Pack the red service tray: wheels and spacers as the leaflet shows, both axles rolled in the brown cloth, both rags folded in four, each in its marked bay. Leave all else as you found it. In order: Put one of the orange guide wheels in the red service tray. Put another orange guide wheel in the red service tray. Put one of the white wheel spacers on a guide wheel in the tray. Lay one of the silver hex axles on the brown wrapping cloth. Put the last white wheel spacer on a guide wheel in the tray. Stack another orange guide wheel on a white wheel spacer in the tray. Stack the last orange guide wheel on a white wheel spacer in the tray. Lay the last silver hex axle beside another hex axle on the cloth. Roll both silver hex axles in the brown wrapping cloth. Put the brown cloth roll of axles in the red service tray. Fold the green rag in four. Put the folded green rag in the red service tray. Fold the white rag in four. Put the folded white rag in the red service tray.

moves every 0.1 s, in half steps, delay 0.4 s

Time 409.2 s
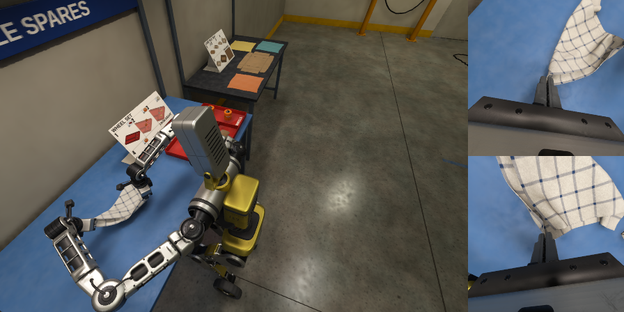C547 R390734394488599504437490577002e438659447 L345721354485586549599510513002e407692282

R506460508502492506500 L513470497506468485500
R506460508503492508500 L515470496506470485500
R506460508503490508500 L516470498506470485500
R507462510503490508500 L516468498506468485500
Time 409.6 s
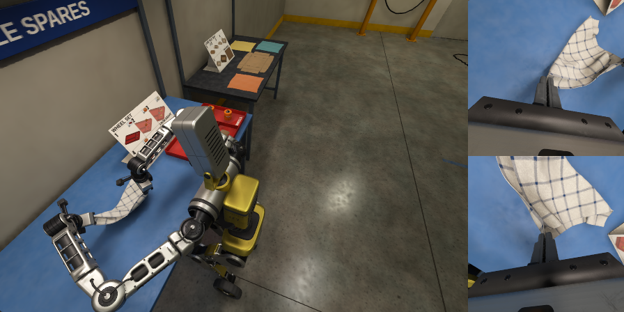C547 R391726396484599503432487572002e441655450 L348715354484586548593497536002e407690281

R506462511503492508500 L515468496508468484500
R506462508502492506500 L515468496509470485500
R506462508504490505500e522480506 L515470496509470485500
R506460508505490506500 L516470498508470484500e509484495
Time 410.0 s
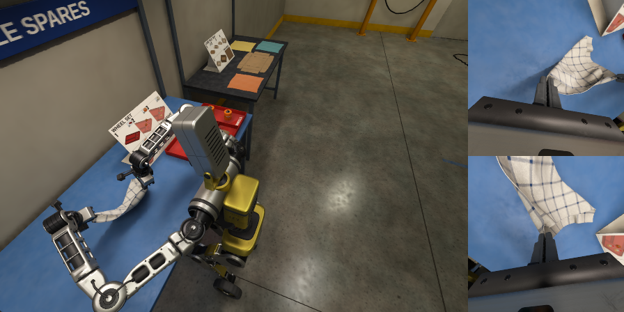C547 R392717398478598504428482567002e445651453 L351709353482586548581485556002e409689280

R506460508503492508500 L516470498508470484500e506484498
R506460511503492508500 L516468498507470487500
R506462511505490506500 L515470496509470485500
R506462508505490506500 L515468496508470484500
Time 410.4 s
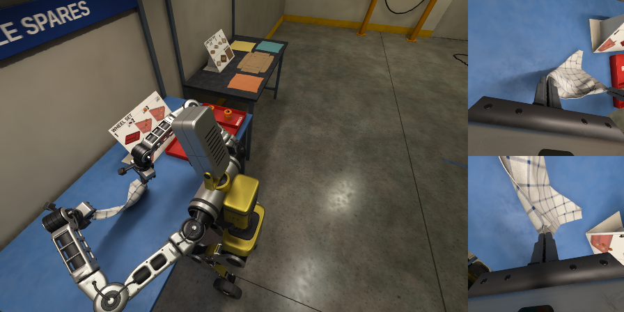C547 R394709400473596505425476561002e450647455 L355702353481585549564472572002e410688279

R506460508505490506500 L515468496508470484500
R505460509505492506500 L516468498509470485500
R505462509503492508500 L516470498511470484500
R506464508503492508500 L516472498511470484500
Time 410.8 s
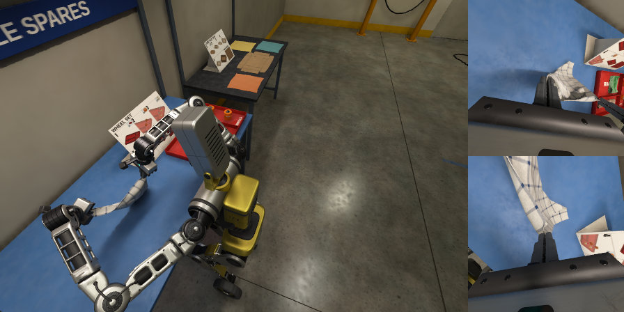C547 R395700402468595505422470555002e454643457 L358695352479584550542462582002e412685278

R505470506505492506500 L515474496509470483500
R505472504504494505500 L516476495509470483500
R505474504504494505500 L518478497511470484500
R504476505504496505500 L518480497511472484500
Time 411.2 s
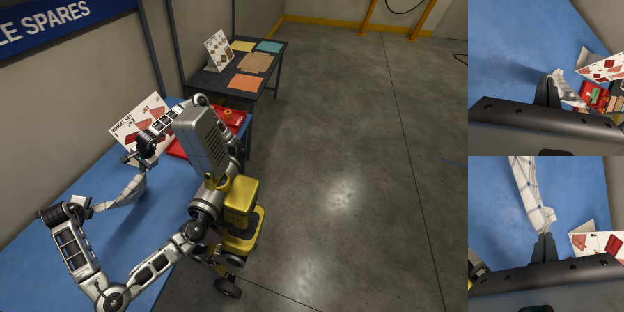C547 R396691403462592506421465549002e458641459 L361688351477583551517452586002e412684278

R504478505505496504500 L518480497512472483500
R504478505505494504500 L518480497512472483500
R505478504504494505500 L518480497512472483500
R505478504504496505500 L518480497512472483500
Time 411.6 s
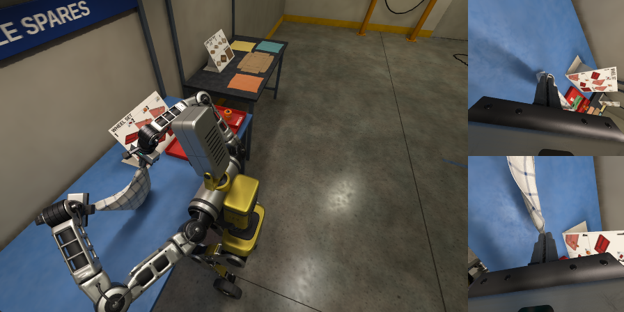C547 R397685405458591506420460544002e461639460 L365683350475582552491445583002e413683277

R504478505502496503500 L516480495511472481500
R504476505502494503500 L516480495511472481500
R504476505504494505500 L516480498512472483500
R505478504504496505500 L518480497512472483500
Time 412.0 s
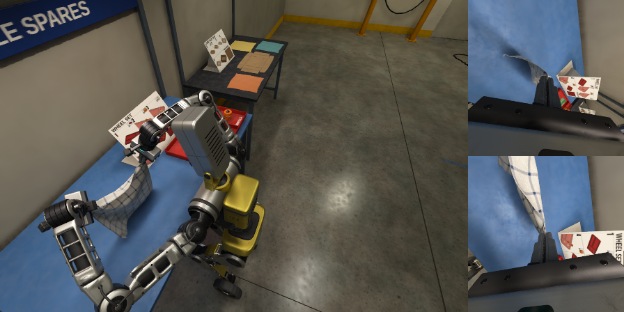C547 R398680405455589508419456540002e463638460 L369678350474580554467440573002e415682276

R505478504504496505500e514490499 L518480497511472481500
R504478505504496505500e514490499 L518480497511472481500
R504476505505494504500 L518480497512474483500
R505478504505494504500 L515480496512474483500
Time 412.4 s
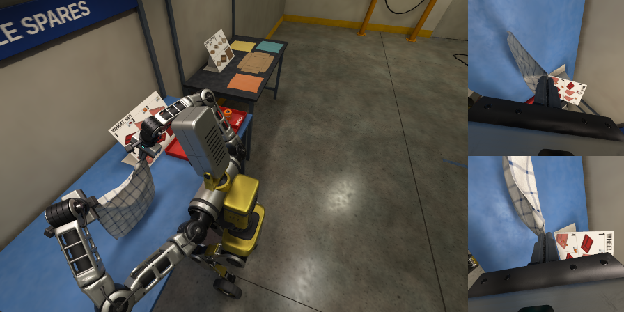C547 R399675406452587508419453536002e465637461 L373674349473579555445440558002e416681276

R502482503 L513484497509478485500
R502488503501498502500 L510490500507486490500
L504496499
L502498499502498499500
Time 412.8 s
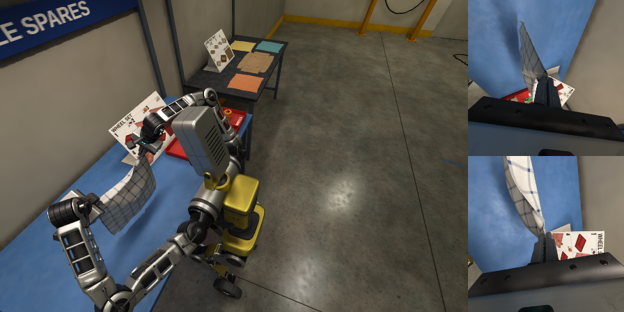C547 R400670407449586509420449531002e468635461 L376670348472578557426445539002e417680275

hold
hold
hold
hold
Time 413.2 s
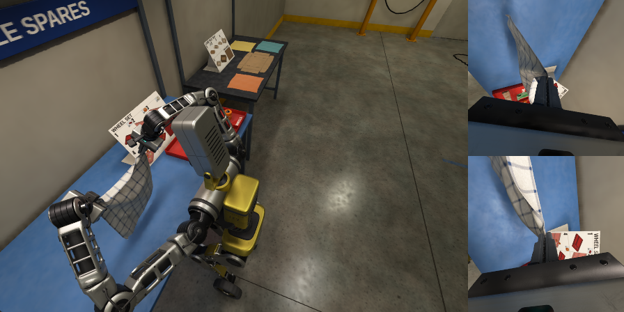C547 R401668408448585509420448530002e469635461 L378668348472577557420448530002e417680275

hold
hold
hold
hold
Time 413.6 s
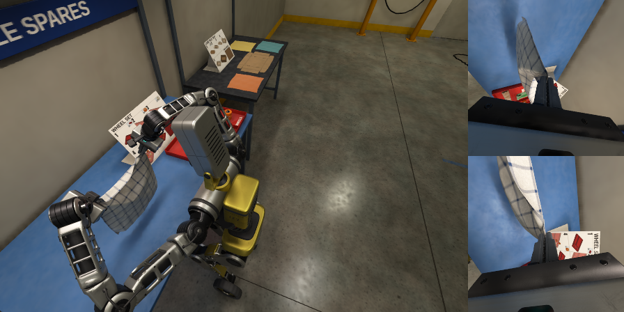C547 R401668408448585509420448530002e469635461 L378668348471577557420448530002e417680275

hold
hold
hold
hold
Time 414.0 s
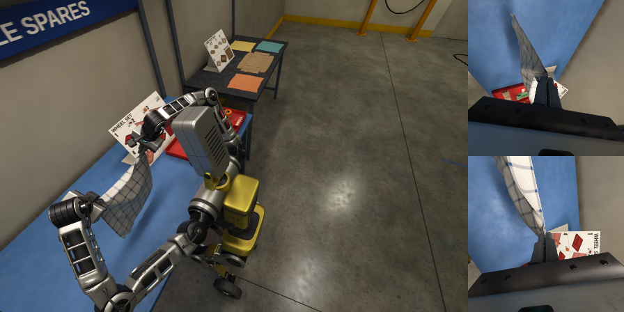C547 R401668408448585509420448530002e469635461 L378668348471577557420448530002e417680275

hold
hold
hold
R503500500 L503502498
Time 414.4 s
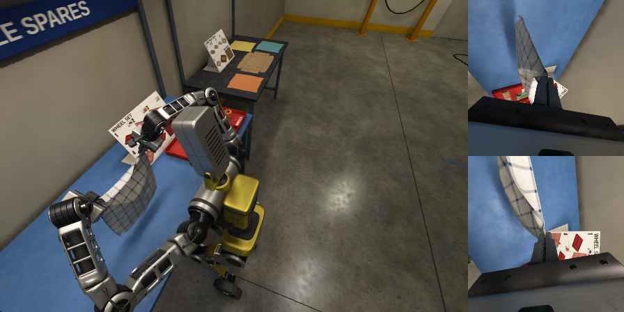C547 R401668408448585509420448530002e469635461 L378668348471577557420448530002e417680275

R508502501499500498500 L508506497
R517506502496500495500 L512510496499498498500
R520510503497500492500 L514510492498498497500
R518512504498500491500 L515510491496500495500
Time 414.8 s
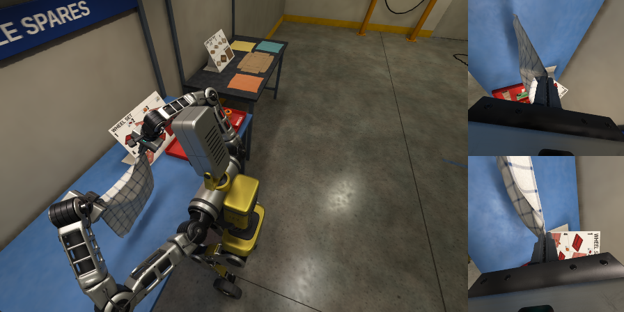C547 R401668408448585509420448530002e469635461 L378668348472577557420448530002e417680275

R517510502498500491500 L515510491
R514508502498500494500 L512510493499500496500
R511506501498500497500 L508506494
R506504501498500497500
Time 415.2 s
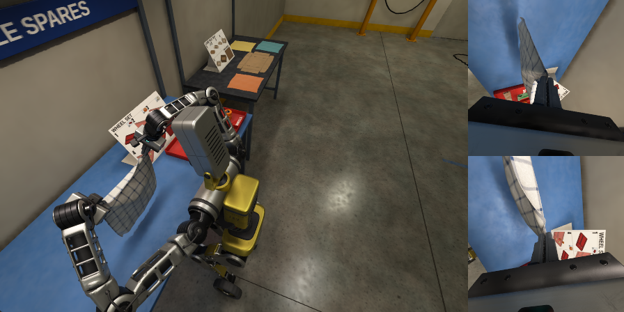C547 R404670408452587507418452530002e470635463 L381670346472578556419450530002e419681274

hold
hold
hold
hold
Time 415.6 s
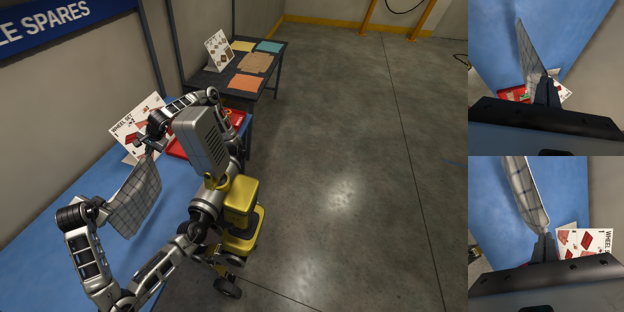C547 R407671408455589506416456531002e470636465 L383671345474579556418452530002e420682273

hold
hold
hold
hold
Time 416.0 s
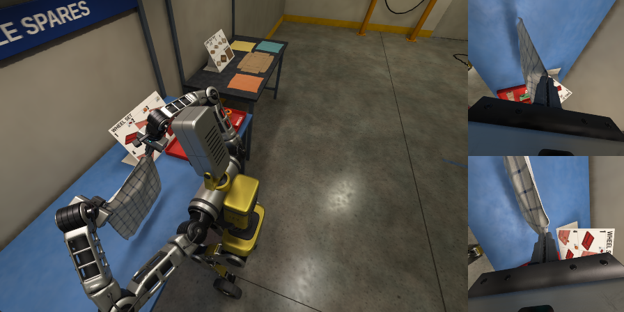C547 R407671408456590505416456531002e470636465 L383671345474579556418452530002e420683273

hold
hold
hold
hold
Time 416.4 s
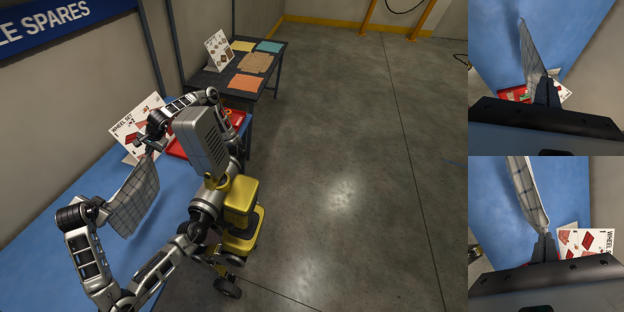C547 R407671408456590505416456531002e470636465 L383671345474579556418452530002e420683273

hold
hold
hold
hold
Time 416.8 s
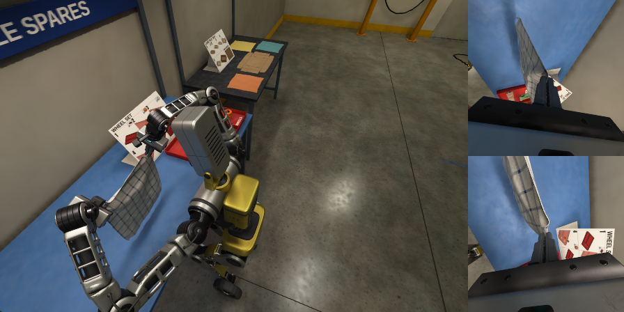C547 R407671408456590505416456531002e470636465 L383671345474579556418452530002e420682273

R500510503 L500512500
R499522506502500499500 L499522498
R495530506 L493532500
R489534509 L487536503499500498500
